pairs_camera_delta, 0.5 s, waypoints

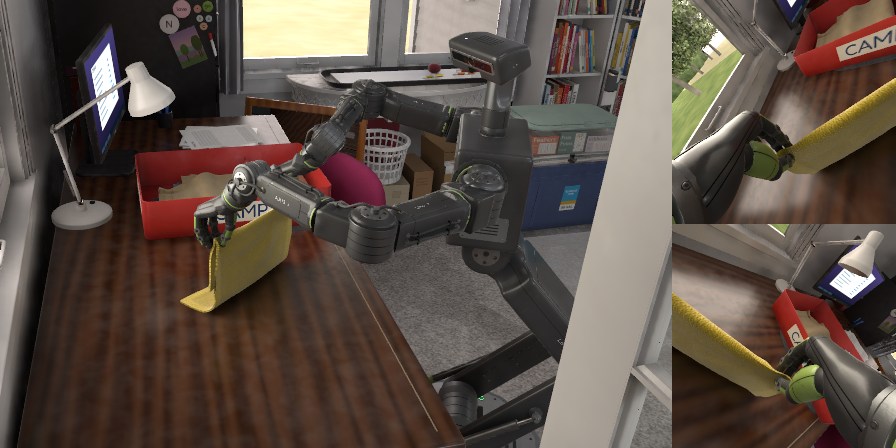R -131 -50 1768, -8 88 47, -87 -29 40, 4, tips 16 41 123, 21 60 126, 4 60 125, -12 54 122, -27 55 109. L -263 37 1582, -8 88 48, 83 32 -45, 3, tips 16 -39 123, 22 -57 126, 4 -56 125, -13 -51 122, -27 -52 109. Base. Camera 956, 5 -89 -45

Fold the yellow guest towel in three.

R: position x=+31 y=+46 z=+2 rotation rx=-0.6 ry=+0.8 rz=-1.5 grip=-4 thumb thumb_x=+1 thumb_y=+9 thumb_z=-3 index index_x=-1 index_y=-9 index_z=-3 middle middle_x=+0 middle_y=-4 middle_z=-2 ring ring_x=+0 ring_y=+1 ring_z=+0 little little_x=+0 little_y=+0 little_z=+0 | L: position x=+30 y=+48 z=+1 rotation rx=-1.3 ry=+0.8 rz=-1.1 grip=-3 thumb thumb_x=+1 thumb_y=-12 thumb_z=-4 index index_x=-2 index_y=+9 index_z=-3 middle middle_x=+0 middle_y=+3 middle_z=-1 ring ring_x=+0 ring_y=+0 ring_z=+0 little little_x=+0 little_y=+0 little_z=+0 | base forward=+0 left=+0 turn_left=+0.0
